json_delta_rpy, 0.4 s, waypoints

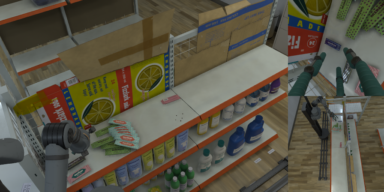R 532 -37 94, 57 1 -82, -39 -88 -28, 60. Base. Camera -404 23 1227, 65 -33 -69, -52 -85 -7

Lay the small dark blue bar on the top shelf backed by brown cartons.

{"arm": {"position": {"x": 81.6, "y": -7.1, "z": -39.1}, "rotation": {"roll": 0.0, "pitch": 0.0, "yaw": -0.9}, "grip": 0.45}}
